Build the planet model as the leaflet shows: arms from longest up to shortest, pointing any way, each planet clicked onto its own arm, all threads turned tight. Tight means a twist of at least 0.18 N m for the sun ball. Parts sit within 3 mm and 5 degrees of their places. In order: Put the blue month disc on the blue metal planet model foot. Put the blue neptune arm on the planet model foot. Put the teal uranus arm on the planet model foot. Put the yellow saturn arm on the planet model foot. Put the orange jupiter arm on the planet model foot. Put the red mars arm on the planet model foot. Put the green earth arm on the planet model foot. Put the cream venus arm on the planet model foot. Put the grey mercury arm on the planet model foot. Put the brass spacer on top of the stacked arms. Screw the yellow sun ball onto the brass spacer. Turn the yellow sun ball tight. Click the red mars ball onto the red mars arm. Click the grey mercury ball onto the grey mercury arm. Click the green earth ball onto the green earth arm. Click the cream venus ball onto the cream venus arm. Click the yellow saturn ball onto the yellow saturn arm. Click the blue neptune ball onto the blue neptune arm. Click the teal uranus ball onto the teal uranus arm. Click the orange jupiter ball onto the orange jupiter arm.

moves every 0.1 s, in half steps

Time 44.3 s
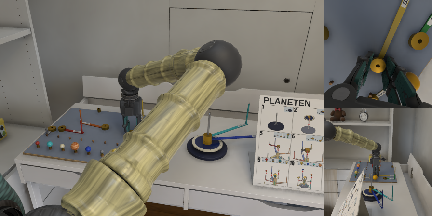C527 R470661510500600500599500489031e536557420

R500500500500500500490
R500500500500500500490
R500500500500500500490
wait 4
R500482500
R504464498500498500500
R523442493500494500500e519480474
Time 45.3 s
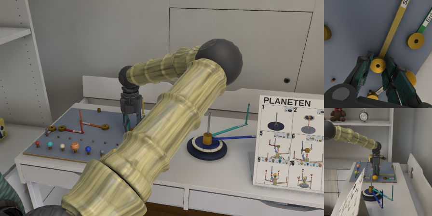C527 R471659511500600500599500490030e536555419

R546430487500490500500e535480460
R569426482500486500500e546482447
R581432477500482500500e551484441
R587438476498480500500e553492440
R589440476498478500500e551496441
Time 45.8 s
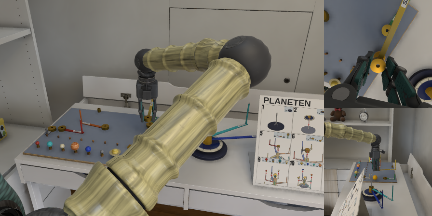C527 R490639505500600501600500504030e549551405

R591446476498478498500e549500441
R594446474500478498500e547502441
R595448475500478500500e545504439
R595450475500478500500e538504446
R595454475498480498500e536508448
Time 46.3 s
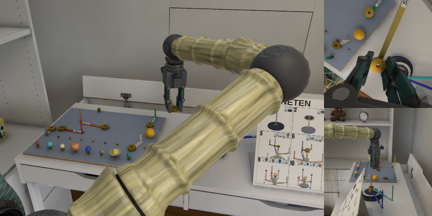C527 R516625499499600501597501525030e562552388

R595454475498480498500e534510450
R597460475500480498500e532510449
R595468475500482498500e530512453
R573488480498488500500
R546506489
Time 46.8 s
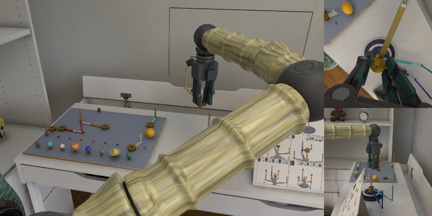C527 R541616492499600500591501541030e570556376

R519510496
hold
hold
R498498500
R500498498502500498500
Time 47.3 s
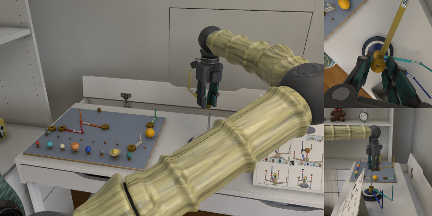C527 R544618492500600500591500541030e571556375

R505500489503500494500
R510502479503500492500
R510508479505500493500
R506516485505500493500
R503518492
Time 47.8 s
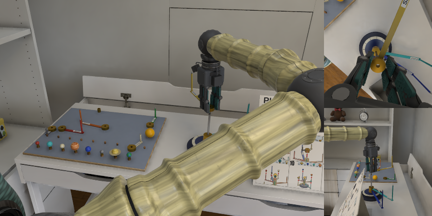C527 R546620488506600504591493541030e574557370

R500518496
R498516498
R496512500
R496510500e502508504
R496510500498500500500e502510504
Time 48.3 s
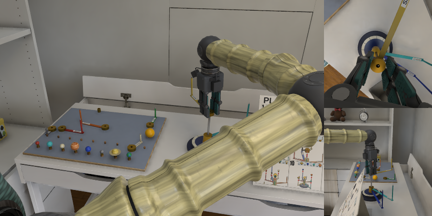C527 R546624487507600504591492541030e574559369

R500510500495500507500
R502510500494500513500
R502506500497500510500
R500500500
hold
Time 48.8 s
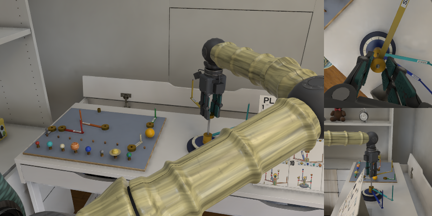C527 R547627487500600501591500541030e575561370

hold
R500518500
R500542500
R500568500
R500578500e507530509
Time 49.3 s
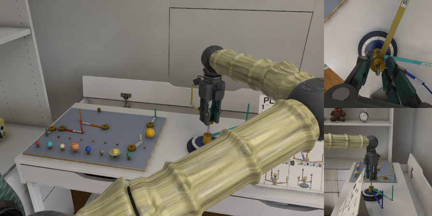C527 R547633488500600500591500541030e575563371

R500568500
R500550500500500500516
R500526500
hold
hold
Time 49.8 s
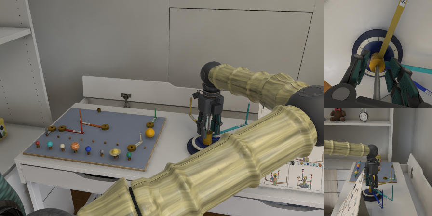C527 R547647488500600500591500541047e576567373

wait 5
R498498500
hold
hold
R498480500
R498458500
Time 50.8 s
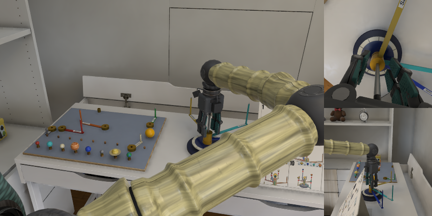C527 R547644488500600500591500541047e576566373

R496428500500496500500
R494408499500492500500e495476491
R488396503500490500500e492474497
R479396506500486500500
R464398512500482500500
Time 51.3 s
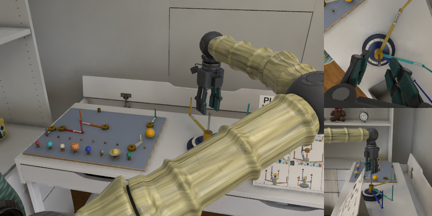C527 R544619489500600501587500550047e574559371

R450408516498482500500
R431428524498484500500e465462538
R414450532500482498500e462468548
R405478535500482498500e460474554
R399500537500482500500e459480556
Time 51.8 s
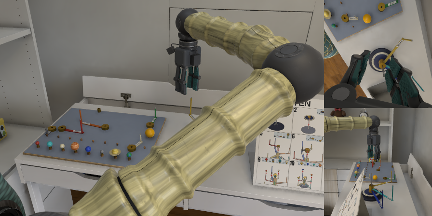C527 R525604495501600500578499562047e564549382

R399520535500484502500e459488558
R401532535500484500500e459494558
R405540535500482500500e459500560
R405542535500482500500e459504558
R406544533502484502500
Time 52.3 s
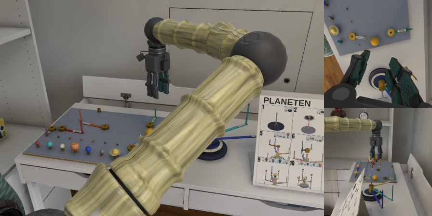C527 R495614506501600500566500575047e552547398

R408546532502484502500
R410546534500482500500e451510559
R408546534500482500500e449516561
R406546533500482500500e447516558
R408544534502484502500e443516558
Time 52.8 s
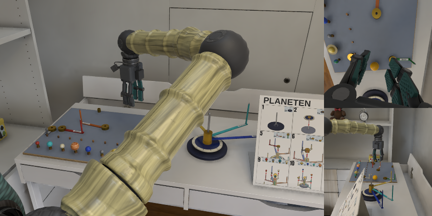C527 R470627515501600500552500585047e537550415

R408544534502484502500e441518556
R408544534502482500500e439522555
R408544534502482500500e435524555
R408546534500482500500e431526555
R408546534500484500500e430528550
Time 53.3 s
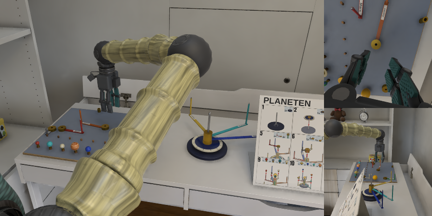C527 R445639524500600499538500593047e519556430

R408546534502484500500e428530548
R410544534502484500500e426534546
R414540532502488500500e427532542
R431534524502494500500
R454522517
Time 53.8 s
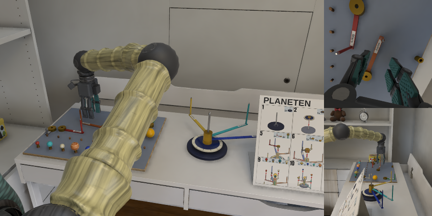C527 R424650531501600500528500596047e499564442

R479508510
hold
R500500500500498500500
hold
hold
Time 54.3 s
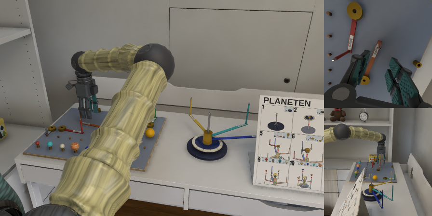C527 R421651533500600500527500596047e496565443

hold
hold
R502500498
hold
R502500500
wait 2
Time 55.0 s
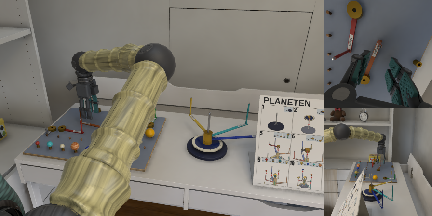C527 R421651533500600500527500596047e496565443

hold
R515500490500504500500
R535500478500510500500
R558498464500518502500e563488473
R571496458500522502500e577486464
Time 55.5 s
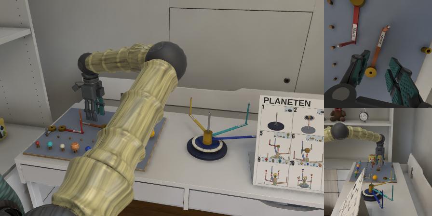C527 R431651527500600500537500593047e504563440

R565500463500518500500e564486467
R543500473500512500500
R520500486
R507498495
hold
